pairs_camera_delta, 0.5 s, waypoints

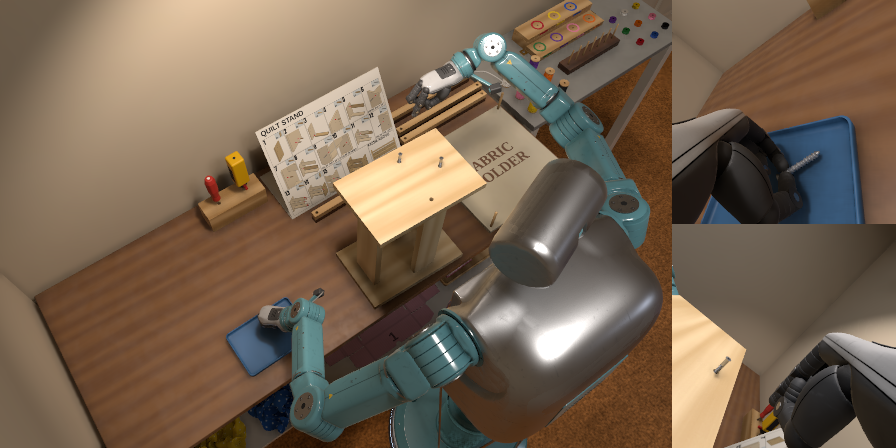R 193 -270 1473, -44 62 65, -80 6 -60, 0, tips 21 44 80, 17 48 125, 6 44 75. L -162 279 1661, 2 51 86, 95 25 -17, 0, tips 18 -37 105, 19 -54 107, 7 -44 68. Base. Camera 2397, -2 -51 -86

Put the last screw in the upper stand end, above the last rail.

R: thumb thumb_x=+0 thumb_y=+0 thumb_z=+1 index index_x=+0 index_y=+0 index_z=+0 middle middle_x=+0 middle_y=+0 middle_z=+0 | L: position x=+0 y=-12 z=-20 thumb thumb_x=+1 thumb_y=-3 thumb_z=-1 index index_x=+0 index_y=+3 index_z=-1 middle middle_x=+0 middle_y=+0 middle_z=+1 | base forward=+0 left=+0 turn_left=+0.0
